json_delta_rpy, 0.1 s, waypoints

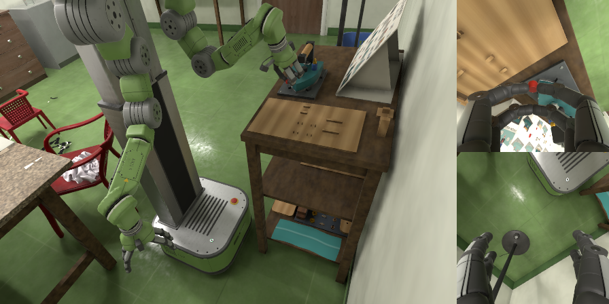R 176 -429 689, 0 0 -100, 60 80 0, 126, tips 18 -74 147, 18 74 147, -18 74 147, -18 -74 147. L 414 258 956, 22 30 -93, -81 59 0, 9, tips 19 12 130, 18 -13 130, -18 -6 129, -18 6 129. Base. Camera 692 -651 1483, -42 61 -67, 88 45 -14

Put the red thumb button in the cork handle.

{"right": {"position": {"x": -0.9, "y": -0.1, "z": 0.2}, "thumb": {"thumb_x": 0.0, "thumb_y": 0.1, "thumb_z": 0.0}, "index": {"index_x": 0.0, "index_y": -0.1, "index_z": 0.0}, "middle": {"middle_x": 0.0, "middle_y": -0.1, "middle_z": 0.0}, "ring": {"ring_x": 0.0, "ring_y": 0.1, "ring_z": 0.0}}, "left": {"position": {"x": 23.0, "y": 42.8, "z": 52.7}, "rotation": {"roll": 0.3, "pitch": -0.1, "yaw": 2.6}, "grip": 0.00, "thumb": {"thumb_x": -0.1, "thumb_y": -7.3, "thumb_z": -4.9}, "index": {"index_x": 0.0, "index_y": 11.5, "index_z": -7.0}, "middle": {"middle_x": 0.0, "middle_y": 11.0, "middle_z": -7.0}, "ring": {"ring_x": 0.0, "ring_y": -10.2, "ring_z": -7.0}}, "base": {"forward": -0.3, "left": 0.0, "turn_left": 0.0}}
